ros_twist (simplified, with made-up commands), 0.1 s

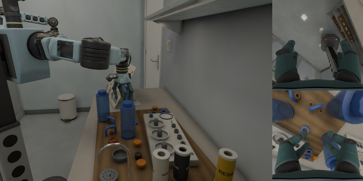R 331 -395 145, 0 1 -100, 29 96 1, 49, tips 19 -33 131, 19 32 131, -19 32 131, -19 -32 131. L 447 319 325, 0 0 -100, 0 -100 0, 112, tips 19 66 131, 19 -66 131, -19 -66 131, -19 66 131. Base. Camera -353 -934 470, 79 52 -32, 55 -83 0

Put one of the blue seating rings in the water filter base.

right_twist: {linear: {x: -0.005, y: -0.102, z: -0.120}, angular: {x: -0.02, y: 0.02, z: -0.14}}
right_gripper: {position: 0.037}
right_thumb: {thumb_x: 0.000, thumb_y: -0.015, thumb_z: 0.006}
right_index: {index_x: 0.000, index_y: 0.022, index_z: 0.011}
right_middle: {middle_x: 0.000, middle_y: 0.022, middle_z: 0.011}
right_ring: {ring_x: 0.000, ring_y: -0.022, ring_z: 0.011}
left_twist: {linear: {x: 0.000, y: 0.000, z: 0.000}, angular: {x: 0.00, y: 0.00, z: 0.00}}
left_gripper: {position: 0.112}
left_thumb: {thumb_x: 0.000, thumb_y: 0.000, thumb_z: 0.000}
left_index: {index_x: 0.000, index_y: 0.000, index_z: 0.000}
left_middle: {middle_x: 0.000, middle_y: 0.000, middle_z: 0.000}
left_ring: {ring_x: 0.000, ring_y: 0.000, ring_z: 0.000}
cmd_vel: {linear: {x: 0.000, y: 0.000}, angular: {z: 0.00}}
